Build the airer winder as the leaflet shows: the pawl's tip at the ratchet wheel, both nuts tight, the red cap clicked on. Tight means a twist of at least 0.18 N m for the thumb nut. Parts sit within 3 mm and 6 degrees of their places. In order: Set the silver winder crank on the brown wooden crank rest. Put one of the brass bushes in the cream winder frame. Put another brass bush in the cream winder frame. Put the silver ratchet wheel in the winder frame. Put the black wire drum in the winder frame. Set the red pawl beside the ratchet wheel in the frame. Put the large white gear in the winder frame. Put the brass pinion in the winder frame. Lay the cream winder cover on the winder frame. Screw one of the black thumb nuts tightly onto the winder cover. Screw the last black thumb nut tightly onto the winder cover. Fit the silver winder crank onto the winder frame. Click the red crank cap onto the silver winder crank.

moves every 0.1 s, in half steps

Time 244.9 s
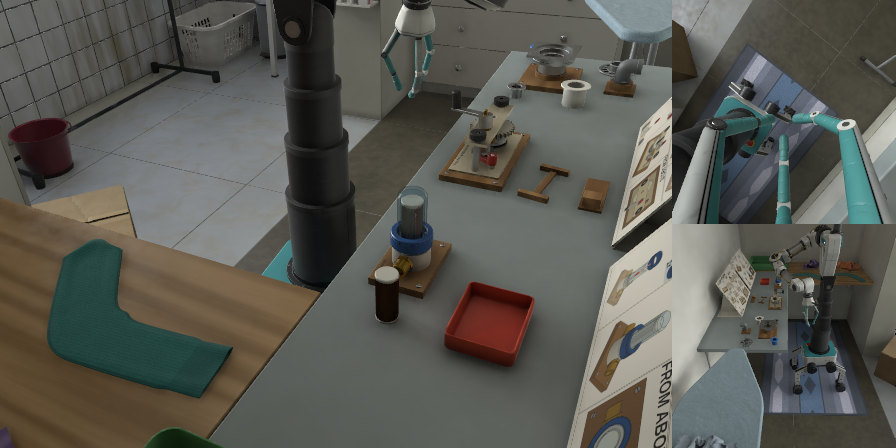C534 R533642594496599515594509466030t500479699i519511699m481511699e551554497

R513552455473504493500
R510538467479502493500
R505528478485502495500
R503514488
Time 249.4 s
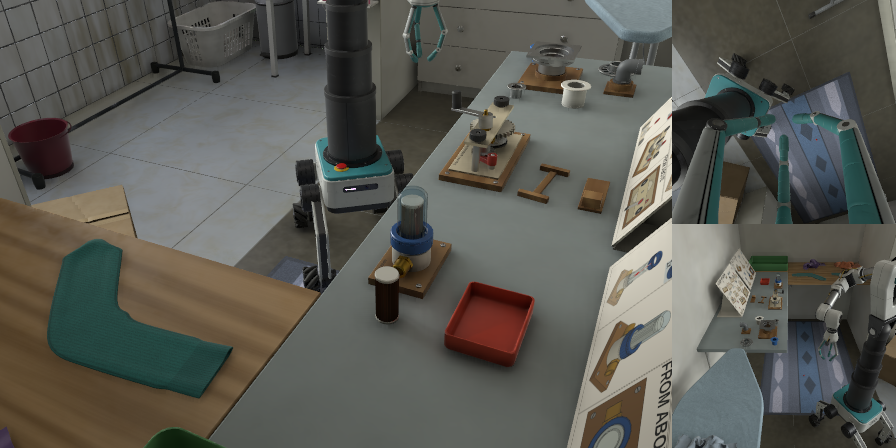C534 R550651676500600500515500401030t500479699i519511699m481511699e484555620

R500498500
R493500491500502500500
R484500478500506500500
R472500459500512500500
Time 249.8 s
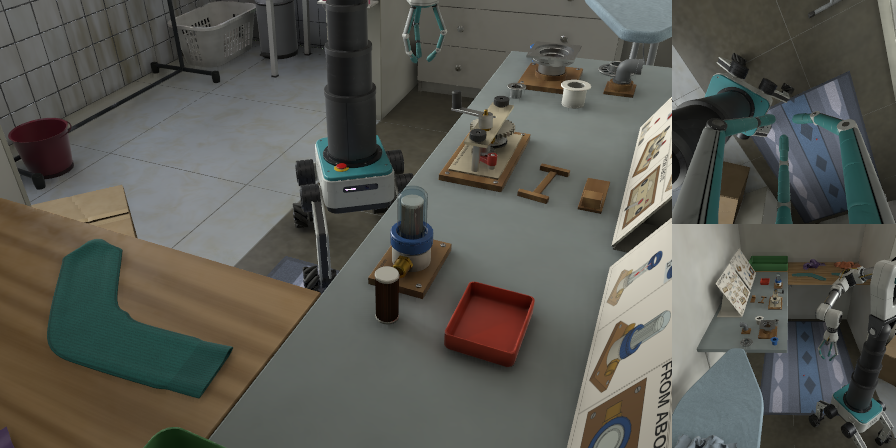C534 R549651675500600500514500401030t500479699i519511699m481511699e483554620

R460502441500516500500
R447502420500520500500
R436504402500524500500
R424504389500528500500
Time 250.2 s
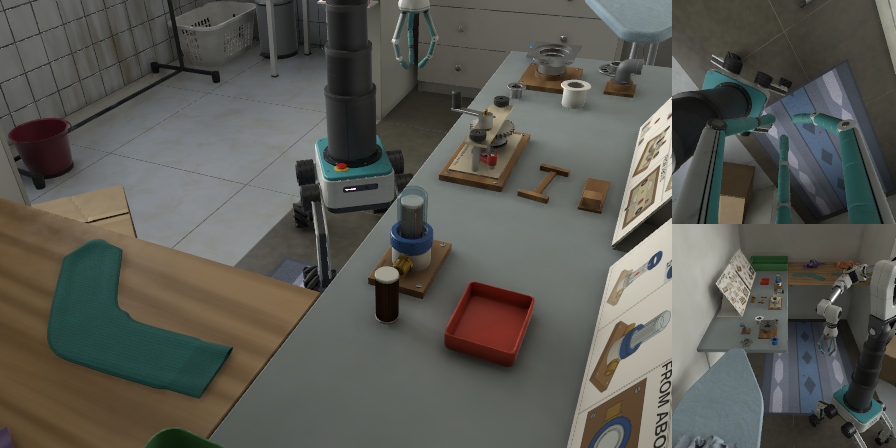C534 R541651664500600500504500400030t500479699i519511699m481511699e471552615

R417504379499532502500
R412504377499534502500
R405504376499536502500
R394506387500536500500
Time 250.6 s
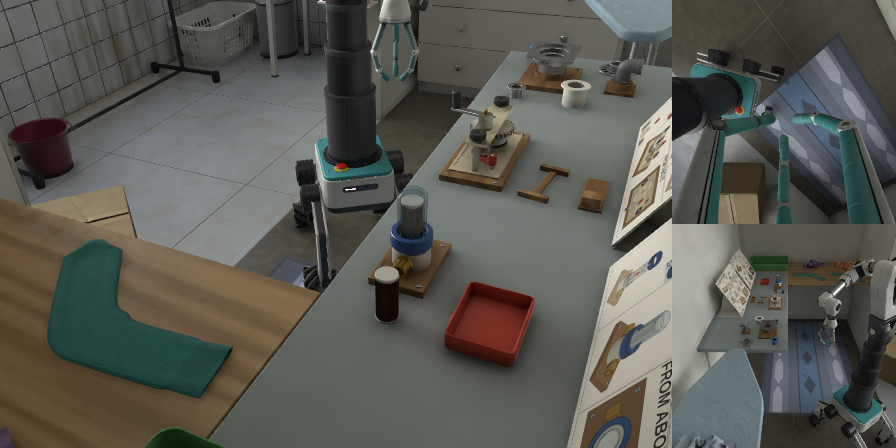C534 R527652644500600500485500401030t500479699i519511699m481511699e451548610

R382506401500538500500
R369508419500540500500
R360508435499542502500
R356510446499542502500
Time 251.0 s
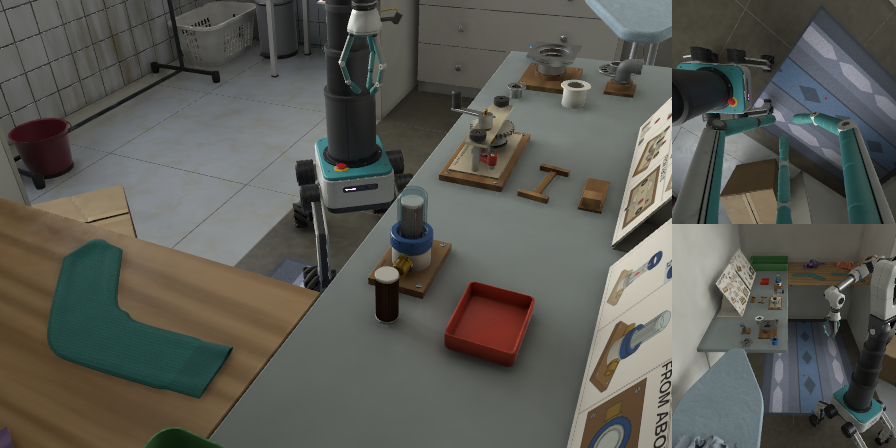C534 R506654629500600501464501407030t500479699i519511699m481511699e427544612

R355508452499540502500
R362508456500538500500
R375508461500536500500
R394506467499530502500
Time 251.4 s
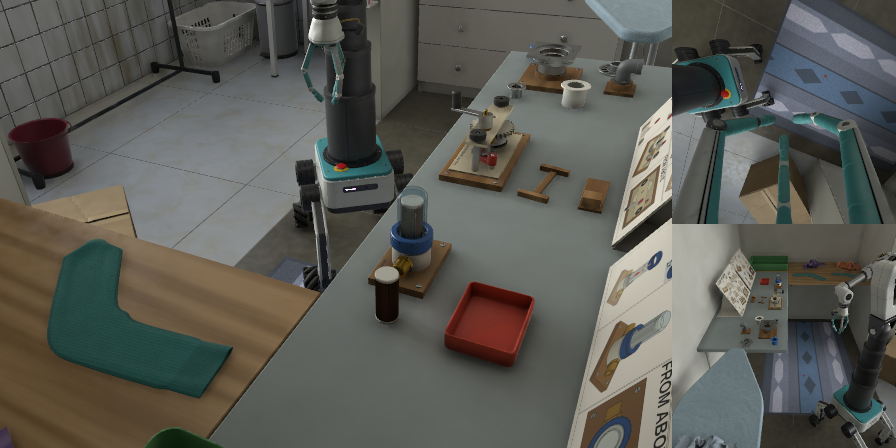C534 R486655622500600501447501416030t500479699i519511699m481511699e405540619

R413506475499524502500
R436502481499518502500
R455502487500514500500
R475500493
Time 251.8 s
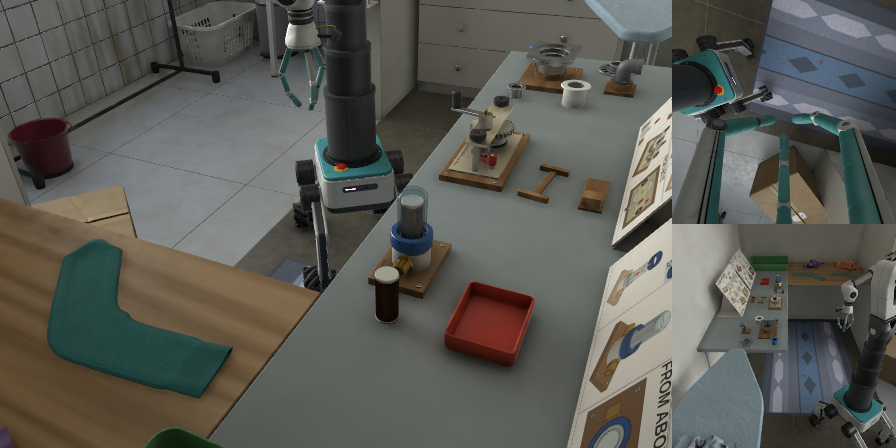C534 R471656617500600500435500424030t500479699i519511699m481511699e395538625

hold
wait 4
R502496501
hold
hold
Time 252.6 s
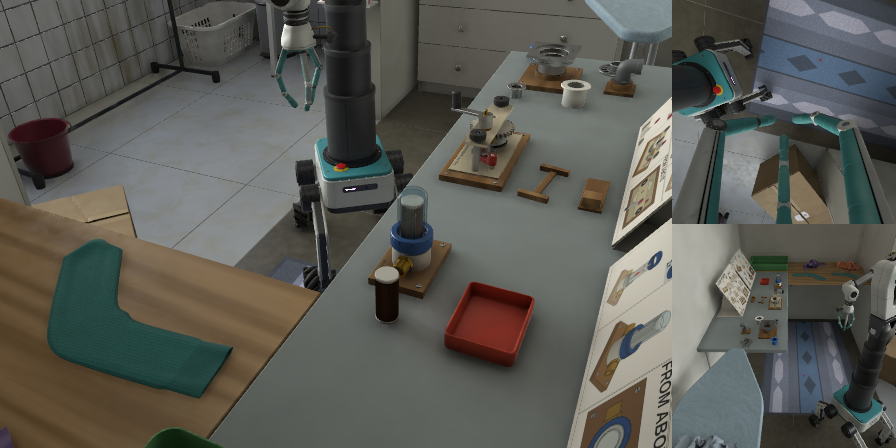C534 R469656617500600501434501425030t500479699i519511699m481511699e394538626

R501498503
R501504503
R501512503e494516504
R501520503e492530508
R501528503e490544509
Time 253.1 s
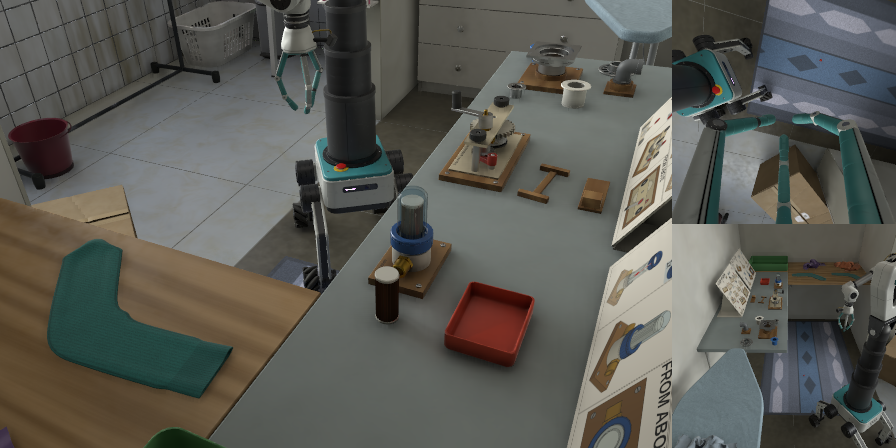C534 R469659617500600501434501425030t500479699i519511699m481511699e393540626

R502536501e490552509
R502546501e491560507
R501554503e491568507
R501560503e491574507
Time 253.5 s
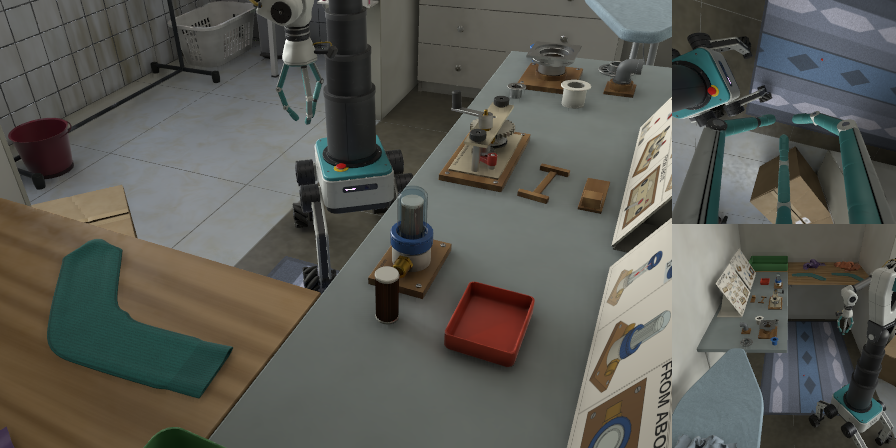C534 R469667617500600501433501425030t500479699i519511699m481511699e392549627

R501568503e493578506
R501572503e493580506
R501570503e494576504
R500564504e492572503
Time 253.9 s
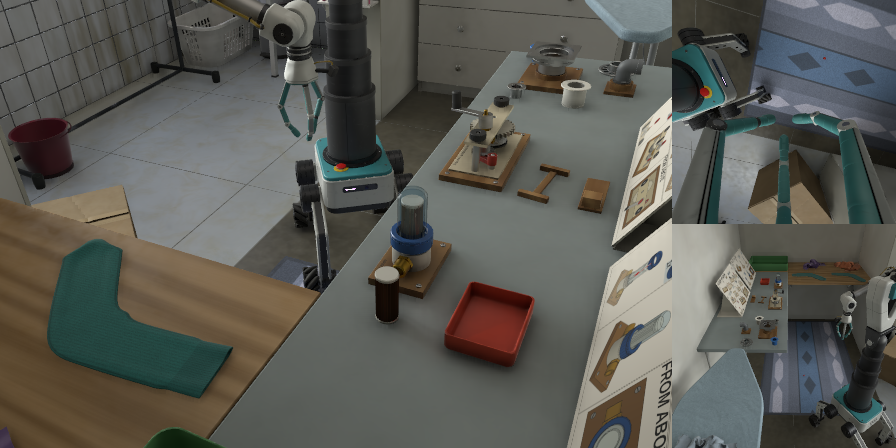C534 R469678617500600501434501425030t500479699i519511699m481511699e392562627

R501556503e493568501
R501554503e491566500
R501556503e492568499
R501558503e492570499
